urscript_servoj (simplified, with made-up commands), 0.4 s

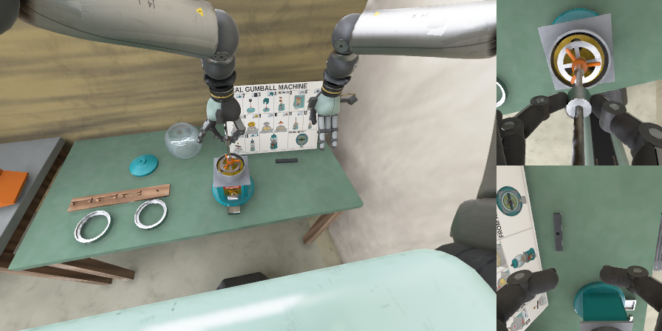R joints 120 40 -133 85 -69 24 -48, 594 -349 265, 0 0 -100, -100 2 0, 35, tips 0 -28 129, 23 99 132, 0 26 131, -23 103 129. L joints 126 -3 -129 83 -54 41 -112, 556 -20 309, -1 1 -100, -32 -95 0, 18, tips 0 19 144, 23 -89 140, 0 -17 146, -23 -84 143. Torso joints 727. Base. Camera 127 -14 726, 59 -10 -80, -17 -99 0
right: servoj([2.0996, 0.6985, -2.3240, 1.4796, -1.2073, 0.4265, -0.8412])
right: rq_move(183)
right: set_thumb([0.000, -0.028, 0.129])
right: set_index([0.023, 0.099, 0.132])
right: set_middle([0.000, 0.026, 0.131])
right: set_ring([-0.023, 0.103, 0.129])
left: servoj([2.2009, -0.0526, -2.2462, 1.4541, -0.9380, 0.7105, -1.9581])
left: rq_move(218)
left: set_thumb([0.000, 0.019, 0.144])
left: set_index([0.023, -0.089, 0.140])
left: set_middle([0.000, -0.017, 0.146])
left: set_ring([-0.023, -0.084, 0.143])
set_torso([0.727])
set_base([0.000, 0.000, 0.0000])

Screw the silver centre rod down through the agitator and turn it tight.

right: servoj([2.1010, 0.7003, -2.3236, 1.4832, -1.2076, 0.4250, -0.8397])
right: set_index([0.023, 0.103, 0.128])
left: servoj([2.2110, -0.0622, -2.2608, 1.4563, -0.9191, 0.7190, -2.0320])
left: rq_move(250)
left: set_thumb([0.000, 0.004, 0.138])
left: set_index([0.023, -0.090, 0.140])
left: set_middle([0.000, 0.007, 0.135])
left: set_ring([-0.023, -0.082, 0.144])
set_base([0.000, 0.000, -0.0004])
